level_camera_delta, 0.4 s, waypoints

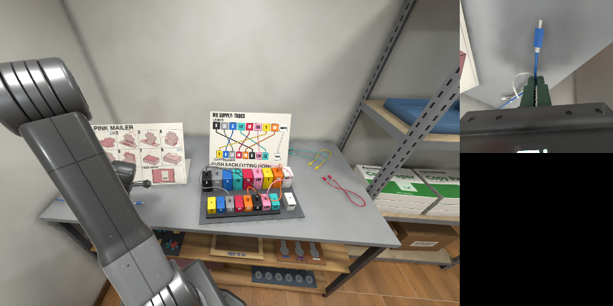R -456 634 445, -43 90 6, 46 27 -85, 3. Base. Head -38 39. Camera 681, 0 62 78, 100 0 0

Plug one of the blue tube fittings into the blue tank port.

R557520519470574507497 B501501502
